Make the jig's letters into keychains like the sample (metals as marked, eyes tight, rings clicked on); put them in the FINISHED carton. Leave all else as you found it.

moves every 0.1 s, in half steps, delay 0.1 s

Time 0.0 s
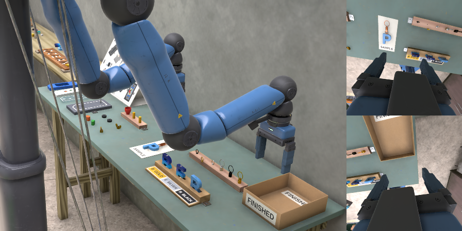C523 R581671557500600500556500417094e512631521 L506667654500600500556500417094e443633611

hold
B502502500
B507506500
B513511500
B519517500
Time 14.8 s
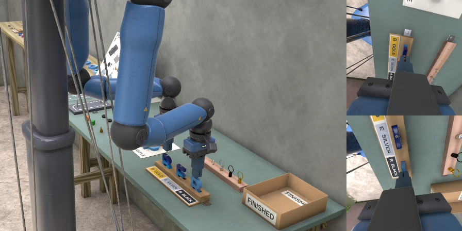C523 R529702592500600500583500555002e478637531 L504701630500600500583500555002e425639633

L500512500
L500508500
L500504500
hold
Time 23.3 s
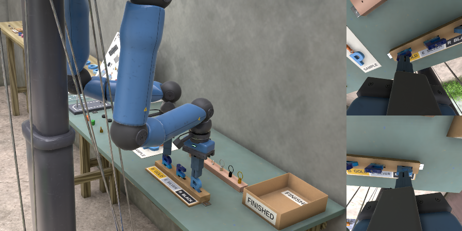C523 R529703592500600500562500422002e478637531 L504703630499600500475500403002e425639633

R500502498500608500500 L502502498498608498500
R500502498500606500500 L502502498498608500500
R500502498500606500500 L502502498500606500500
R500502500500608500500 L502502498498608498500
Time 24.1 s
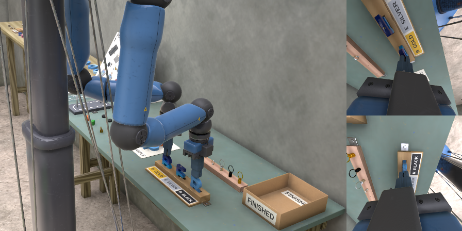C523 R529703592500600500412500452002e478637531 L505703630500600501409499541002e425639633

R502500498500608500500 L500500498498608500500
R502500498500608500520 L500500498498606500520
R500500500498606500500 L500500498500606500500
R500500498498598500500 L500500498500600500500
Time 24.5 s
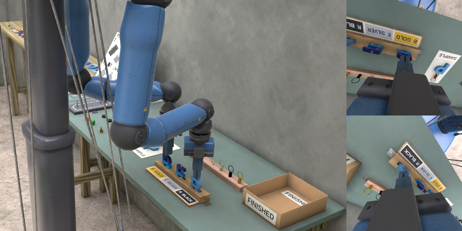C523 R529703592500600500402500521002e478637531 L505703630500600500458500591010e425639633

R500500498500562500500 L500500500500562500500
R500500500500514500500 L500500500500514500500
R500500502500456500500 L500500500498456500500
R500500502500412500500 L500500500498412500500
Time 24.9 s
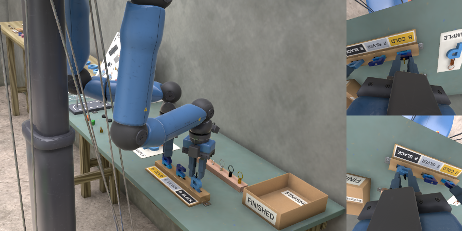C523 R529703592500600500403500524022e478637531 L505703630500600500461500592022e425639633

R500498500500394500500 L500500500500394500500
R500498500500390500500 L500500500502390500500
R500500500500390500500 L500500500500390500500
R500500500500390500500 L500498500500390500500
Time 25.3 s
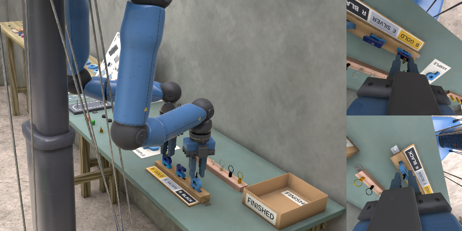C523 R529703592500600500412500453022e478637531 L505703630500600500409500542022e425639633

R500500500500392500500 L500498500500390500500
R500500500500390500500 L500500500500390500500
R500500500500390500500 L500500500500390500500
R500500500500390500500 L500500500500392500500
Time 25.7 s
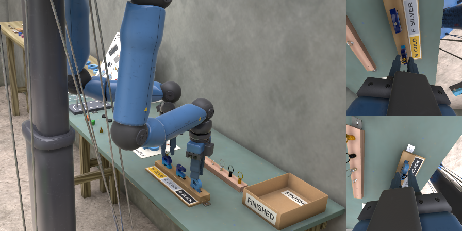C523 R529703592500600500486500401022e478637531 L505703630500600500413500451022e425639633

R500500500500390500500 L500500500500390500500
R500500500500392500500 L498500500500390500500
R500500500500392500500 L498500500500392500500
R500498500500390500500 L500500500500390500500
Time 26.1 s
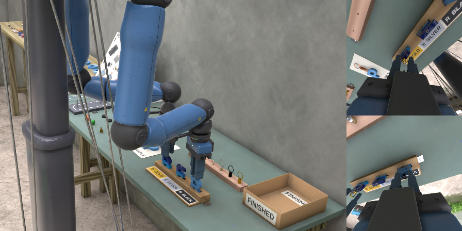C523 R529703592500600500564500423022e478637531 L504703630500600500477500403022e425639633

R500498500500390500500 L500500500500390500500
R500500500500390500500 L500498500500392500500
R500500500500390500500 L500498500500390500500
R500500500500390500500 L500500500500390500500
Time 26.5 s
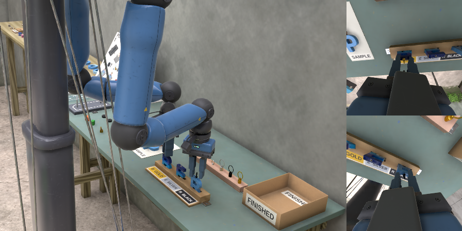C523 R529703592500600500599500486022e478637531 L505703630500600500549500413022e425639633

R500500500500392500500 L500500500500390500500
R500500500500392500500 L500500500500392500500
R500500500500390500500 L500500500500392500500
R500500500500390500500 L500500500500390500500
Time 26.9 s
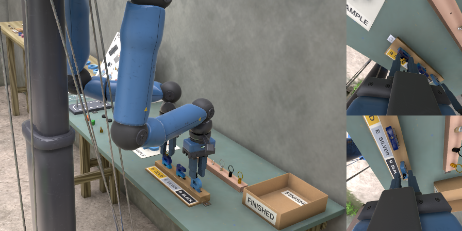C523 R529703592500600500570500572022e478637531 L505703630500600500599500487022e425639633

R500498500500390498500 L500500500500390498500
R498498500500390498500 L500500500500390498500
R498500500500390500500 L500498500500390500500
R500500500500392500478 L500498500500390500478
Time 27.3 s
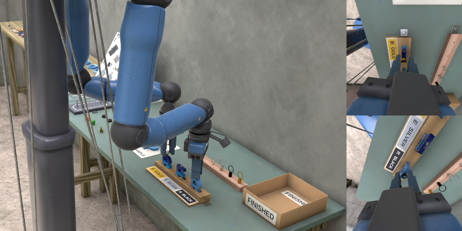C523 R529703592500600500503500600022e478637531 L505703630500600500582500558022e425639633

R500500500500392500500 L500500500500390500500
R500500500500398500500 L500500500500400500500
R500500500500436500500 L500500500500438500500
R500500498500478500500 L500500498500478500500
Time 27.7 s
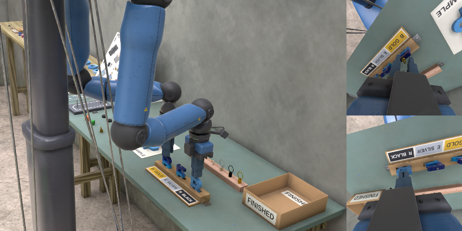C523 R529703592500600500438500579002e478637531 L505703630500600500526500597002e425639633

hold
hold
L500500500
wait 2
R500500500498516500500 L500500500500516500500
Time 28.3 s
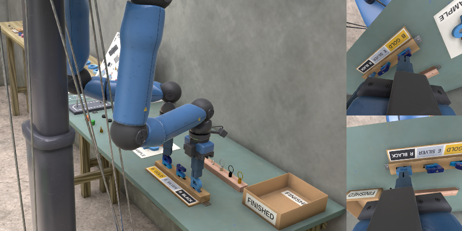C523 R529703592500600501438500579002e478637531 L505703630500600500526500597002e425639633

R500502500498538500500 L500502500500538500500
R500502500500568500500 L500502500500568500500
R500502498500594500500 L500502500500592500500
R500502498500604500500 L500502500500604500500
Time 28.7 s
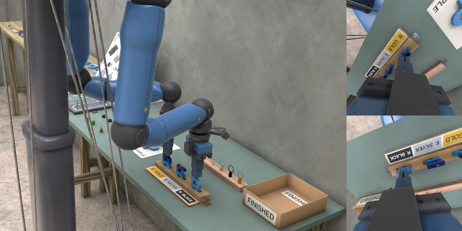C523 R529703592500600500482500598002e478637531 L505703630500600500567500574002e425639633

R502502498500606500500 L500502500500608500500
R502502500498608500500 L500502500500608500500
R502502500498608500500 L500502500500608500500
R500502498500608500500 L500502500500608500500
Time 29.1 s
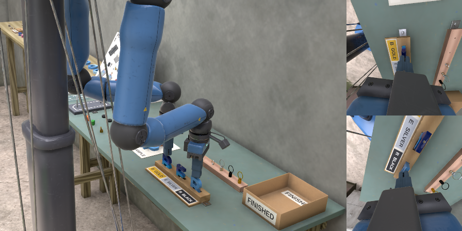C523 R529703592500600500551500586002e479637531 L504703630500600500599500511002e425639633

R500502498500608500500 L500502500500606500500
R500502498498608500500 L502502500500606500500
R500502498498606500500 L502502500500608500500
R500502498498606500500 L502502500500608500500
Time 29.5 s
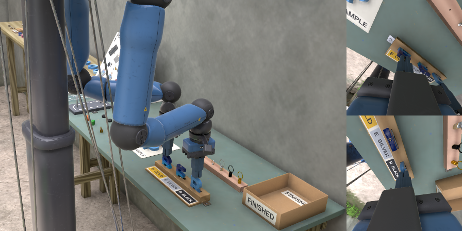C523 R529703592500600501599500512002e478637531 L504703630499600500570500428002e425639633

R500502498498608500500 L502502500500608498500
R500502498498608500500 L502502500500608498500
R500502498500606502500 L502502500500608498500
R500500498500606502500 L502502500500606498500
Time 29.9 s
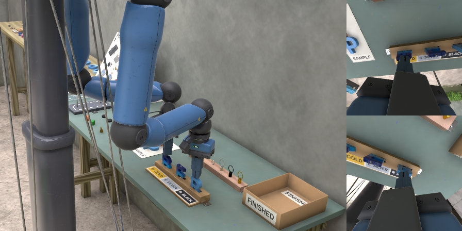C523 R529703592500600501576500436002e478637531 L504703630499600500495500400002e425639633

R500500498498606500500 L502502500500606498500
R500500498498606500500 L502502498498608498500
R500500498500608502500 L502502498498608500500
R500500500500608500500 L502502498500608500500
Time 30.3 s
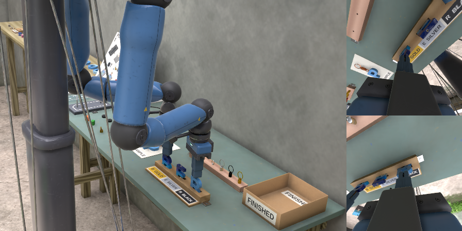C523 R529703592500600500516500401002e478637531 L504703630499600500431500428002e425639633

R500500500500606500500 L502502498498608498500
R500500500500606500500 L500502498498608498500
R500500500500608500500 L500502498498608500500
R500500500500608500500 L500500498498608500500
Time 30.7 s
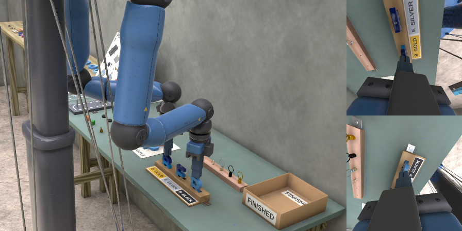C523 R529703592500600500439500421002e478637531 L504703630500600501400500501002e425639634

R500500498500606500500 L500500498498608500500
R500500498500606500500 L500500498500606500500
R500500498500606500520 L500500498500606500520
R500500498500608500500 L500500498498608500500
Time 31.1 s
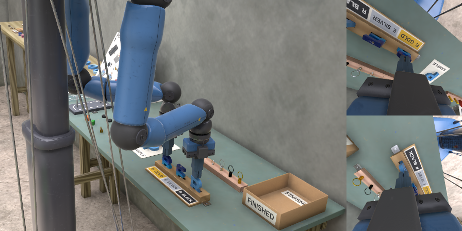C523 R529703592500600500400500490002e478637531 L504703630500600501432499573002e425639634

R500500498500600500500 L500500500498600500500
R502500500498562500500 L500500500500562500500
R502498502498514500500 L500500498500514500500
R500498502500456500500 L500500500500456500500
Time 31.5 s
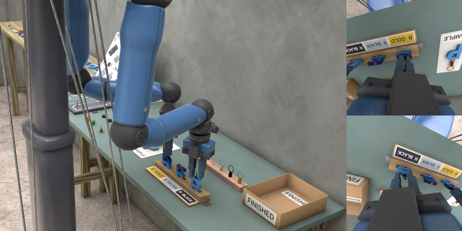C523 R529703592500600500411500546022e479637531 L504703630500600500483500599021e425639633

R498500500500412500500 L500500500500412500500
R498500500500394500500 L500500500500394500500
R500500500500390500500 L500498500500390500500
R500500500500390500500 L500498500500390500500
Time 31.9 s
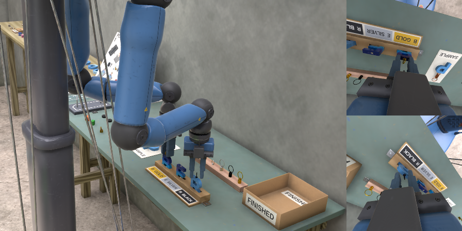C523 R529703592500600500404500473022e478637531 L505703630500600500420500560022e425639633

R500500500500390500500 L500500500500390500500
R500500500500390500500 L500500500500390500500
R500500500500390500500 L500500500500390500500
R500500500500392500500 L500500500500392500500
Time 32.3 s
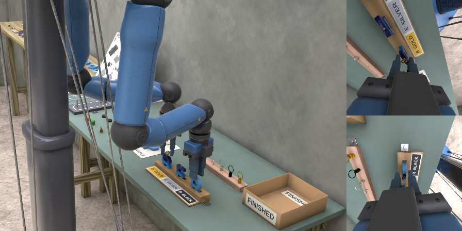C523 R529703592500600500456500410022e478637531 L505703630500600500402500481022e425639633

R500498500500390500500 L500500500500390500500
R500498500500390500500 L500500500500390500500
R500500500500390502500 L500500500500390500500
R500500500500392500500 L500500500500392500500
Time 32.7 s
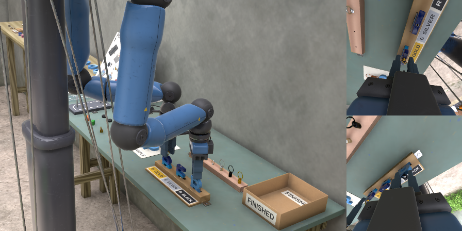C523 R529703592500600500538500407022e478637531 L505703630500600500449500414022e425639633

R500500500500392500500 L500500500500392500500
R500500498500390500500 L500500500500390500500
R500500500500390500500 L500498500500390500500
R500500500500390500500 L500498500500390500500
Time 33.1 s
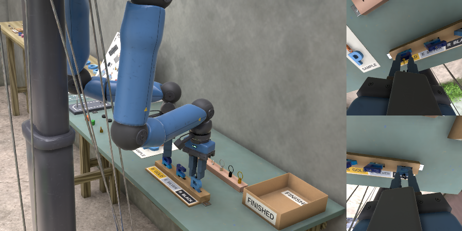C523 R529703592500600500594500466022e478637531 L505703630500600500529500404022e425639633

R500500500500390500500 L500500500500390500500
R500498500500392500500 L500500500500392500500
R500498500500390498500 L500500500500392500500
R500500500500390498500 L500500500500390500500
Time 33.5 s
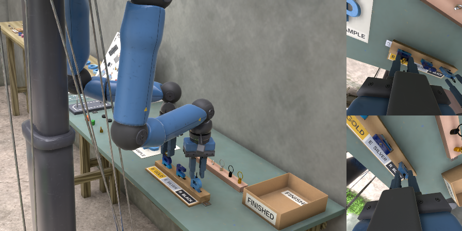C523 R529703592500600500593500537022e478637531 L505703630500600500586500448022e425639633

R500500500500390500500 L500500500500390500500
R500500500500390500500 L500498500500390500500
R500500500500390500500 L500498500500390500500
R500500500500390500500 L500500500500390498500
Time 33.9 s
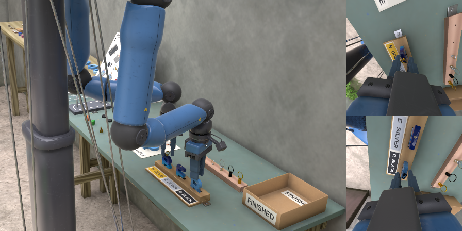C523 R529703592500600500534500594022e478637531 L505703630500600500596500529022e425639633

R500500500500390500478 L498500500500390498478
R498500500500392500500 L498500498500390500500
R498498500500398500500 L500500498500398500500
R500498500500436500500 L500500500500438500500
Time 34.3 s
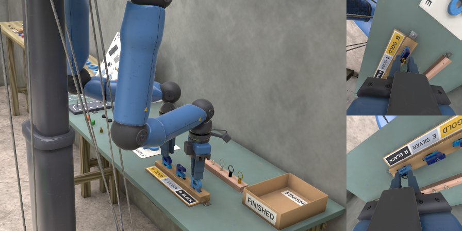C523 R529703592500600500446500584010e478637531 L505703630500600500535500594009e425639634

L500500500500478500500
hold
hold
hold
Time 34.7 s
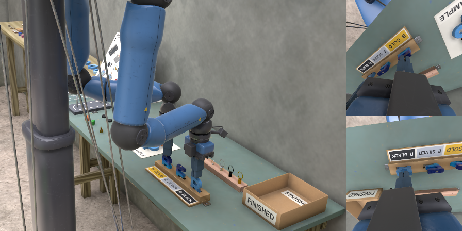C523 R529703592500600500439500579002e478637531 L505703630500600500525500597002e425639634

hold
R500502500500516498500 L500500500500516500500
R500502500500536498500 L500502500500538500500
R500502498500566500500 L500502500500568500500
R500502498500594500500 L500502500500594500500
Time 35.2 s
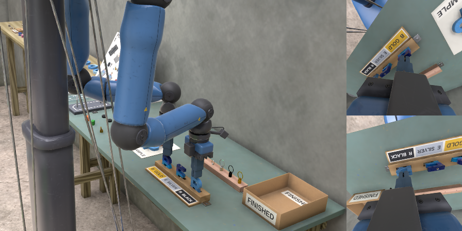C523 R529703592500600500463500593002e478637531 L505703630500600500552500585002e425639634

R500502498500606500500 L500502500500604502500
R502502498498608500500 L500502500500606502500
R502502498498608500500 L500502500500608500500
R502502498498608500500 L500502500500608500500
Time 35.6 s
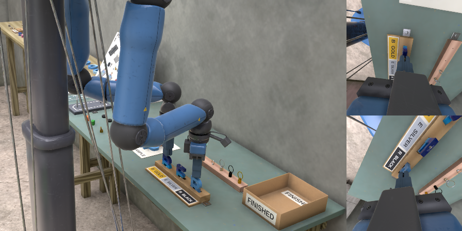C523 R529703593500600500542500591002e478637531 L505703630500600500598500521002e425639633

R500502498498606500500 L500502500500608500500
R500502498498606500500 L500502500500608500500
R500502498498608500500 L502502500500608500500
R500502496498608500500 L502502500500606500500
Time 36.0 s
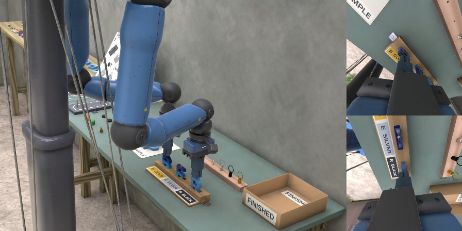C523 R529703593500600501591500541002e478637531 L504703630500600500588500452002e425639633

R500502496498608500500 L502502500500606498500
R500502496498608500500 L502502500500608498500
R500502498498606500500 L502502500500608498500
R500502498498606502500 L502502500500608498500
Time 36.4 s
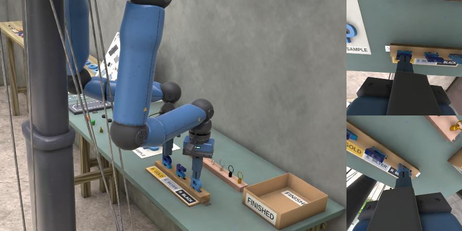C523 R529703593500600501592500461002e478637531 L504703630499600500525500403002e425639633

R500502498498606502500 L502502500500606498500
R500502498500606500500 L504502500500608498500
R500502498500606500500 L504502498498608500500
R500502498500608502500 L502502498498608500500
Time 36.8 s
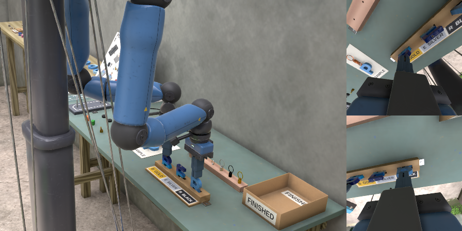C523 R529703592500600500535500407002e478637531 L504703630499600501447500415002e425639633

R500502498500608502500 L502502498498608498500
R500502498500608500500 L502502498498608498500
R500502500500606500500 L502500498498606500500
R500502500500606500500 L500500498498606500500
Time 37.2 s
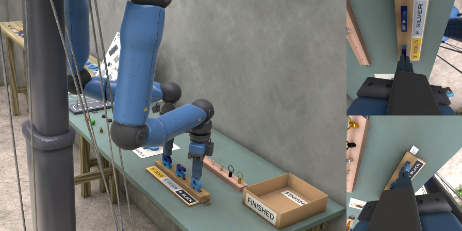C523 R529703592500600500447500415002e478637531 L504703630499600501400500490002e425639633

R500502500500606500500 L500500498498608500500
R500502500500606500500 L500500498498608500500
R500500500500608500500 L502500498498608500500
R500500500500608500520 L500500498500608500520
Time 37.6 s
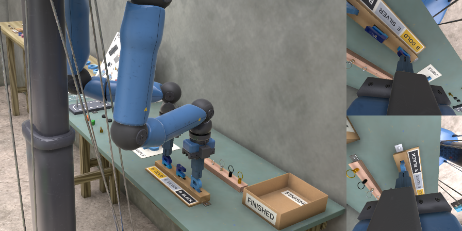C523 R529703592500600500402500481002e478637531 L505703630500600500425500567002e425639633

R500500500500606500500 L500500498500606500500
R500500500500600500500 L500500498498598500500
R500500500500562500500 L500500500498562500500
R500500500500514500500 L500500500500514500500
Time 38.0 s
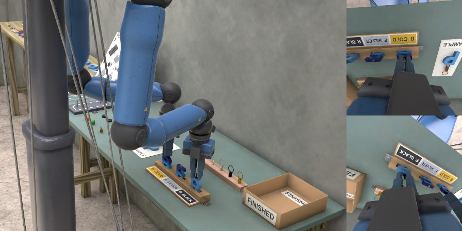C523 R529703592500600500411500546022e478637531 L505704630500600500483500598022e425639633

R500500500500460500500 L500500500500460500500
R500500500500418500500 L500500500500418500500
R500500500500400500500 L500500500500400500500
R500500500500398500500 L500500500500398500500
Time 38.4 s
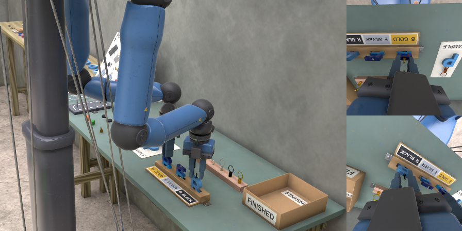C523 R529704592500600500400500497022e478637531 L505704630500600500437500578022e425639633

R500498500500398500500 L500498500500400500500
R500498500500398500500 L500498500500398500500
R500500500500398500500 L500500500500398500500
R500500500500398500500 L500500500500398500500
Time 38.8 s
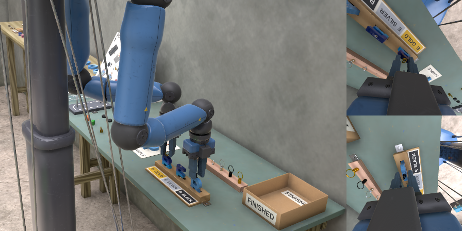C523 R529703592500600500424500435022e479637531 L505703630500600500402500521022e425639633

R500500500500400500500 L500500500500398500500
R500500500500400500500 L500500500500400500500
R498500500500398500500 L500500500500400500500
R498500500500398500478 L500500500500398500478
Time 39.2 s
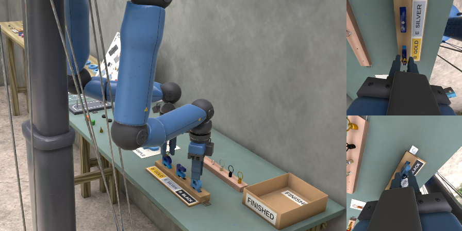C523 R529703592500600500502500400022e478637531 L505704630500600500421500439022e425639633

R500500500500398500500 L500500500500398500500
R500500500500406500500 L500500500500406500500
R500498500500442500500 L500500500500442500500
L500500500500480500500
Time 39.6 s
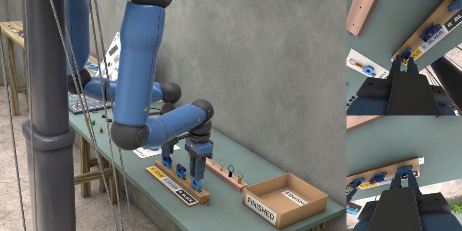C523 R529704592500600500559500419018e478637531 L505704630500600500471500404012e425639633

hold
R500500500500500500500 L500498500500500500500
hold
hold
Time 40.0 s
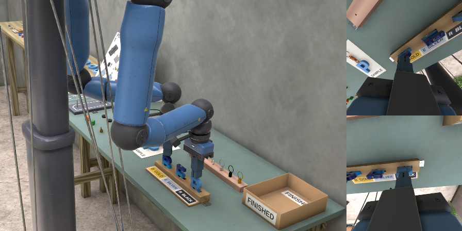C523 R529703592500600500562500421002e478637531 L505703630500600500475500403002e425639633

hold
R500500498500542500500 L500500500500530500500
R500500498500582500500 L500500498500562500500
R500500500500594500500 L500500500500572500500
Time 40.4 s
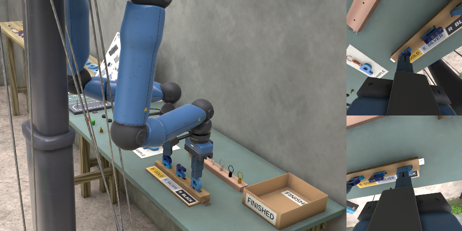C523 R529703592500600500535500406002e478637531 L505704630500600500453500412002e425639633

R500500500500596500500 L500500500500570500500
R500500498500596500500 L500500500500564500500
R502500498500596500500 L500500500500558500500
R502500500498596500500 L500500500500548500500
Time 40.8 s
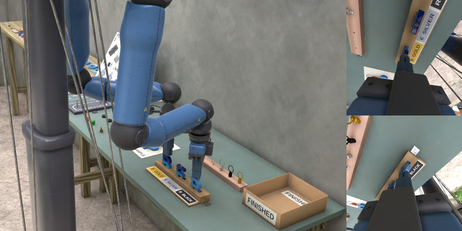C523 R529703592500600501463501407002e478637531 L505704630500600500417500444002e425639633

R502500500498594500500 L500500500500536500500
R500500498498578500500 L500500500500522500500
R500500498500562500500
R500500498498548498500
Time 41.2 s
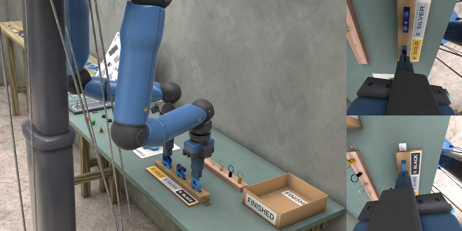C523 R529703593499600501417500444002e478637531 L505704630500600500410500457003e425639633

R500500498498534500500
R500500498500520500500
R500500498500510500500
hold
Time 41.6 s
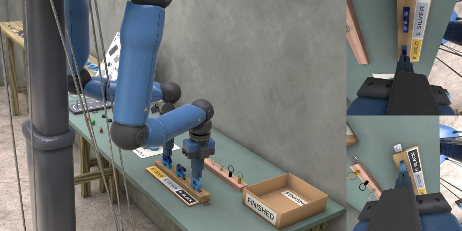C523 R529703592500600501410500457003e478637531 L505704630500600499410500457003e425639633

hold
R500500498498504500511 L500500500502504500511
hold
hold
L500500500500502500500
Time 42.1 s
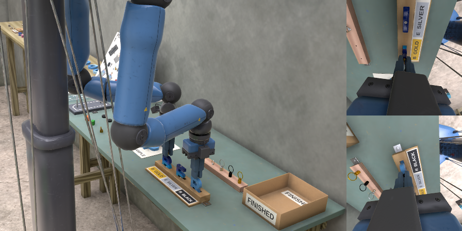C523 R529703592500600500409500458014e478637531 L505704630500600500409500458014e425639634

hold
hold
R500494502 L500496500
R500484500 L500488500
R502478502502498500500 L500480500
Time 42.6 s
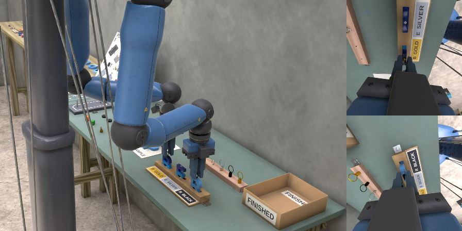C523 R529702592500600500409500458014e478637531 L505702630500600500409500458014e425639633

R506474505500492500500 L500474500
R511478507500482500500 L500474500
R517488514500474500500 L500480500
R521498516500468500526 L500490500
